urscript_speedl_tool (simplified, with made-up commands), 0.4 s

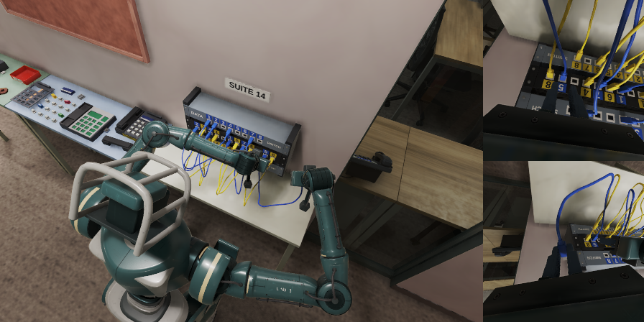R 246 820 519, 3 85 53, -100 0 6, 14. L 111 905 667, 33 71 63, -89 0 46, 22. Base. Camera 1929, 3 81 59, 100 -4 0

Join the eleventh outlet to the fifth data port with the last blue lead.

right: speedl(in_tool([-0.104, 0.161, 0.031, 0.10, 0.13, 0.18]), a=5)
right: rq_move(255)
left: speedl(in_tool([0.007, 0.107, -0.187, 0.12, 0.16, 0.13]), a=5)
left: rq_move(195)
set_base([0.000, 0.000, 0.000])
